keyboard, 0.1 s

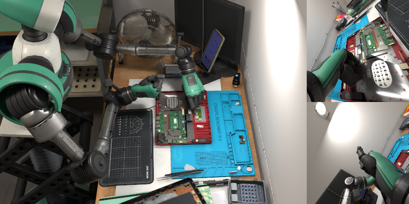R -23 1032 1281, 63 -34 69, 71 -11 -70, 0, tips 54 100 77, 23 46 56, 6 44 53, -13 42 46, -29 40 44. L 75 1236 1296, 1 100 -1, -29 2 96, 1, tips 18 -35 107, 18 -59 108, 6 -43 74, -10 -40 66, -22 -39 60. Base. Camera 1246, -4 68 73, 100 6 0

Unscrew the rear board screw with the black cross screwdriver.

R> a3 w1 q4
